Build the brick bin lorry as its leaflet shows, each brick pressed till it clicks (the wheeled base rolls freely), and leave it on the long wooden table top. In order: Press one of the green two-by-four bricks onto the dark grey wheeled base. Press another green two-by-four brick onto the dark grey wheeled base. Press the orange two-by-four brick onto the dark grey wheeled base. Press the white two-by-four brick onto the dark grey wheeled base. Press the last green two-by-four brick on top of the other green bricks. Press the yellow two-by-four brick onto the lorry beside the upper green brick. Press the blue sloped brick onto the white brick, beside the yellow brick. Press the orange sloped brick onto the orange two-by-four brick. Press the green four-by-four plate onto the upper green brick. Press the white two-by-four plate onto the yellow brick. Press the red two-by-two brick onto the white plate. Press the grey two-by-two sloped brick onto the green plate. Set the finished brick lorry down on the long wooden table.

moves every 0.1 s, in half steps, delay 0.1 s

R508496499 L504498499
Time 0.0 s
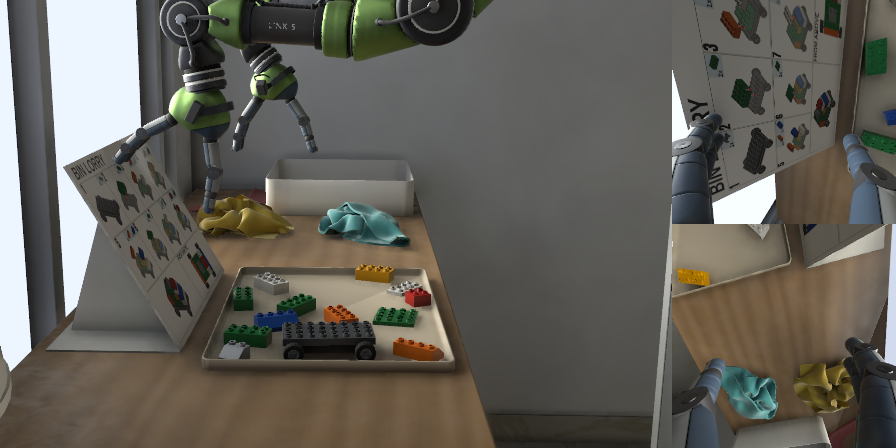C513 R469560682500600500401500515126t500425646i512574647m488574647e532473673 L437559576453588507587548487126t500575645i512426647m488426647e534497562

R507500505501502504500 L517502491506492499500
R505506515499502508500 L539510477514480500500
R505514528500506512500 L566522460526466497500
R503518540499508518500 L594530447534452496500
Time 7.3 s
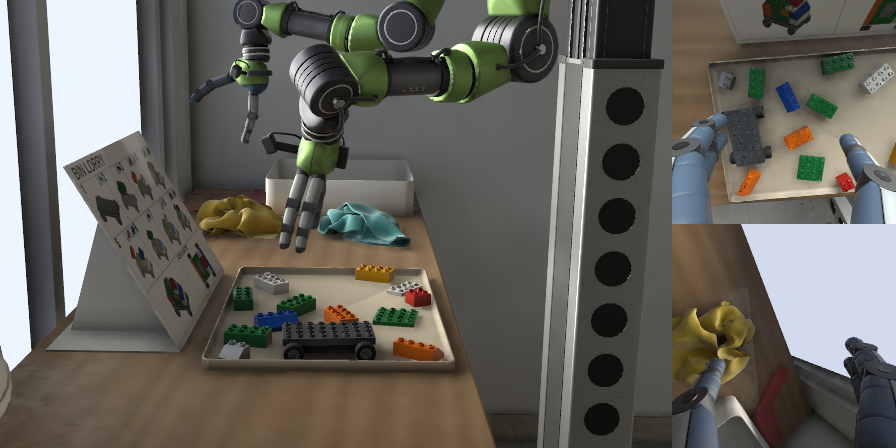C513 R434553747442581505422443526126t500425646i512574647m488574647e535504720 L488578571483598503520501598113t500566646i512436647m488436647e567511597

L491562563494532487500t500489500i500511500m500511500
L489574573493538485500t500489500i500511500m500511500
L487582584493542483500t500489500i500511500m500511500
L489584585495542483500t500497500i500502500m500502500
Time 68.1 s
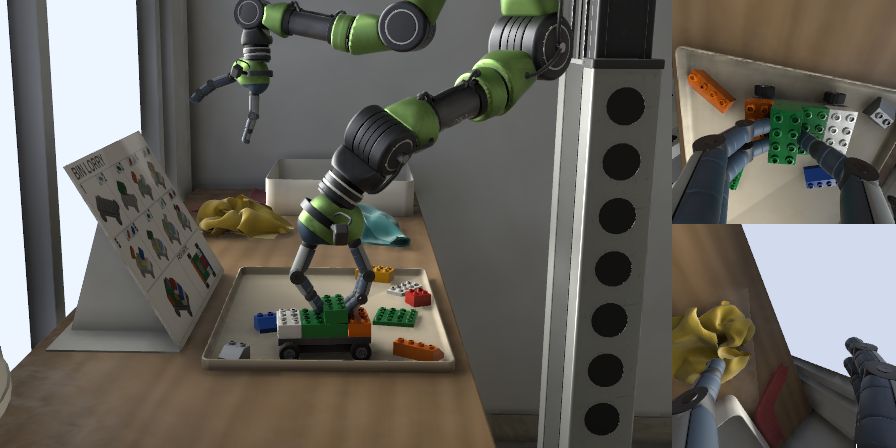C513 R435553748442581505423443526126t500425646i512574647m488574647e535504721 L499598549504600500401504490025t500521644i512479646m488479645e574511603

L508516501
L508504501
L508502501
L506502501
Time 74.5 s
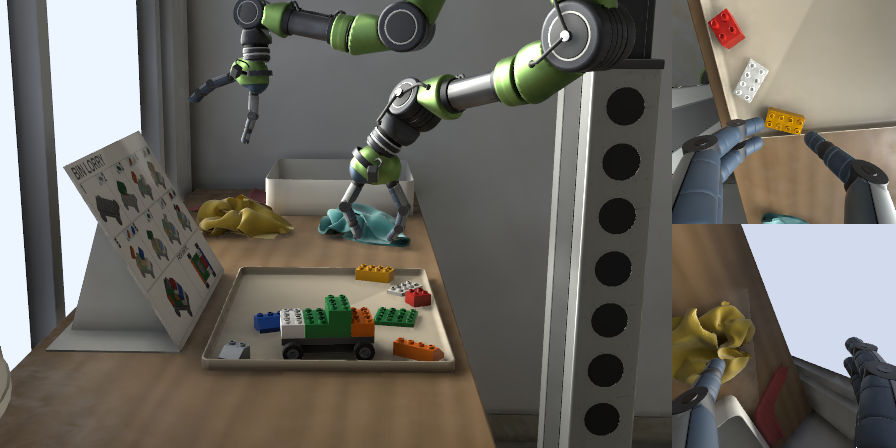C513 R434553747442581505422443526126t500425646i512574647m488574647e535504721 L517595639501600499404501529044t500531646i512470647m488470647e589507576

L501546508502516502500
hold
hold
hold
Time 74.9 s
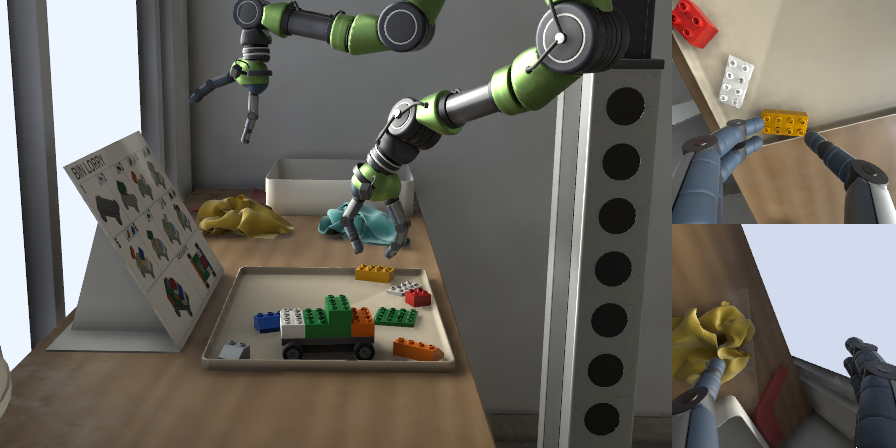C513 R434553747442581505422443526126t500425646i512574647m488574647e535504721 L517600640500600500407500536044t500531646i512470647m488470647e588507578

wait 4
L502500498
hold
hold
hold
L502500500t500504500i500496500m500497500
L504504499t500512500i500488500m500488500
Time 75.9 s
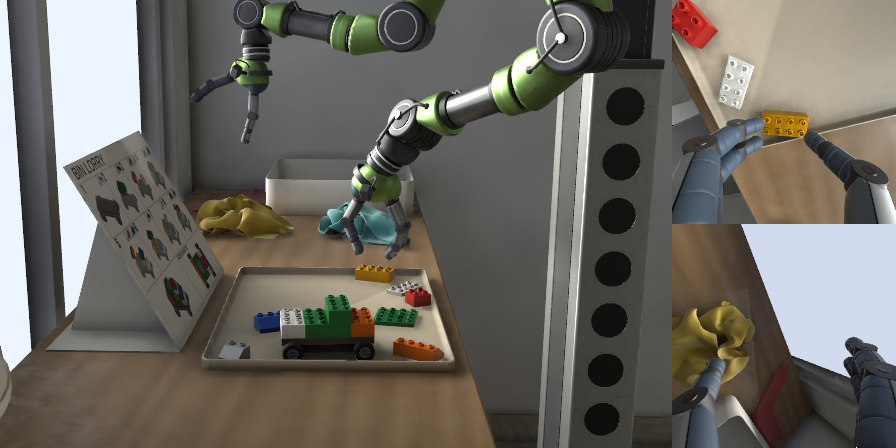C513 R434553747442581505422443526126t500425646i512574647m488574647e535504721 L517601640500600500407500536045t500531646i512470647m488469647e588507578

L504516499t500517500i500483500m500484500
L506530501
L504540501
L504542501
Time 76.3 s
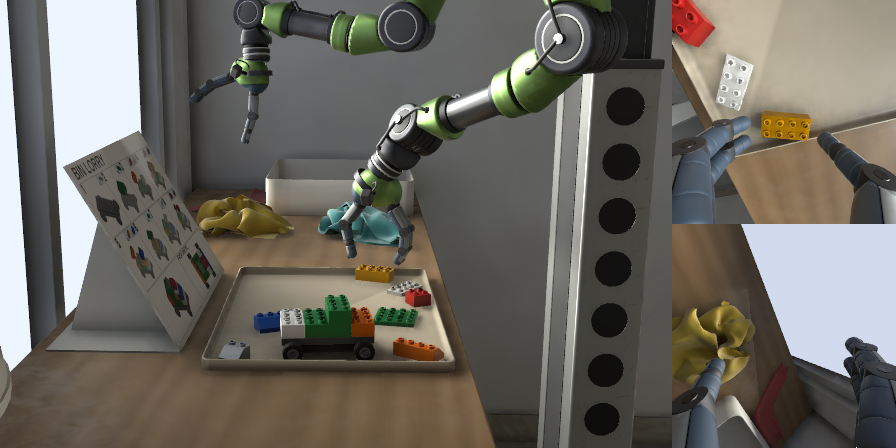C513 R434553747442581505422443526126t500425646i512574647m488574647e535504721 L517604640500600500407500536076t500547646i512454647m488454647e587508579

L502536500
L502530498
L502520500
L502510500
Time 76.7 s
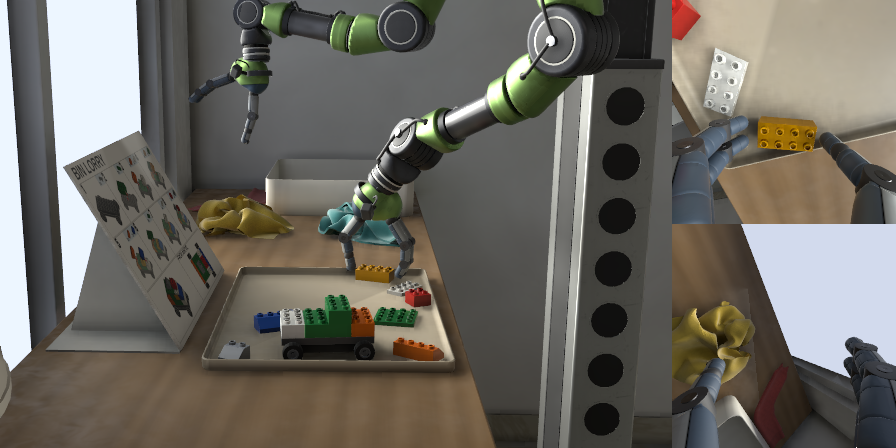C513 R434553747442581505422443526126t500425646i512574647m488574647e535504721 L517610640500600500407500536078t500548646i512453647m488454647e585508581

hold
hold
Lt500496500i500504500m500504500
Lt500488500i500511500m500511500
Li500511500m500511500
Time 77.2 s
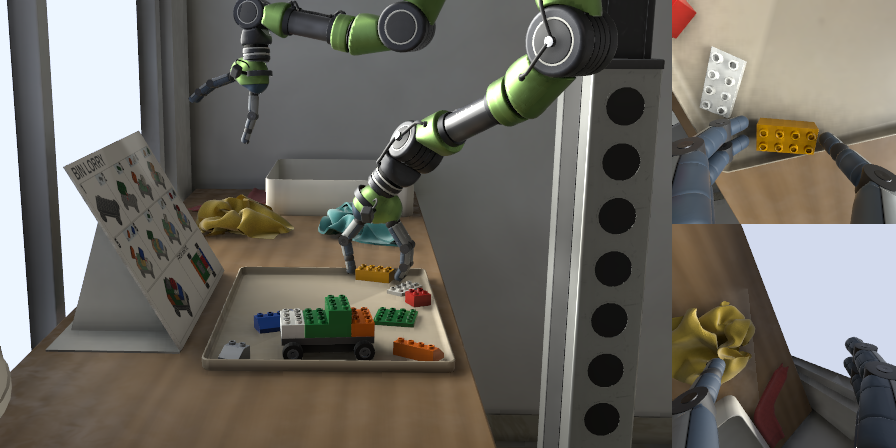C513 R434553747442581505422443526126t500425646i512574647m488574647e535504721 L517610640500600500407500536070t500544646i512457647m488457647e585508581

Lt500488500i500512500m500512500
Lt500495499i500504499m500504499
Lt500481496i500513498m500513498
Lt500469490i500523494m500523494
Lt500466488i500526493m500527493
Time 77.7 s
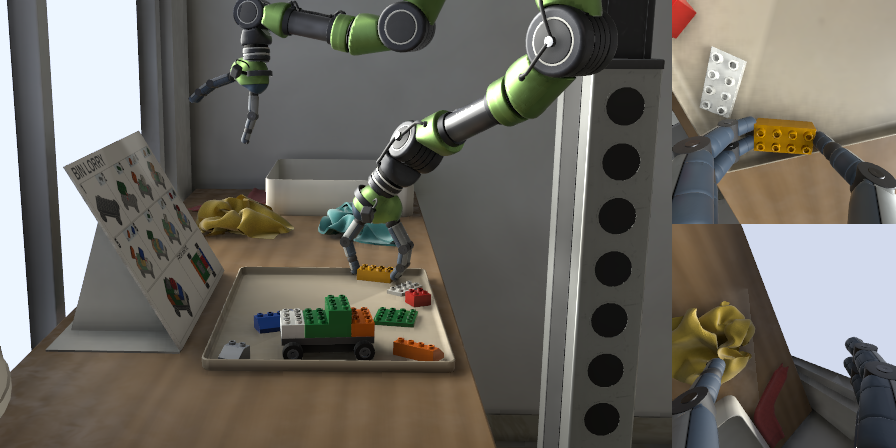C513 R434553747442581505422443526126t500425646i512574647m488574647e535504721 L517610640500600500407500536058t500538645i512462647m488462647e585508581

Lt500465488i500530492m500530492
L502498500
L502492498500498500500
L499478492500496500500
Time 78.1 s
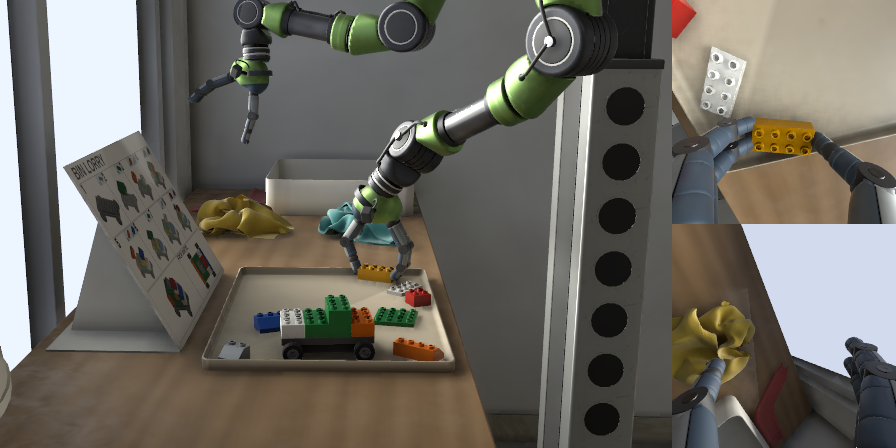C513 R434553747442581505422443526126t500425646i512574647m488574647e535504721 L517610640500600500407500536057t500536644i512462647m488462647e585508581

L497462482500490500500
L491456463500478500500
L486458442500464500500
L479464414500446500500
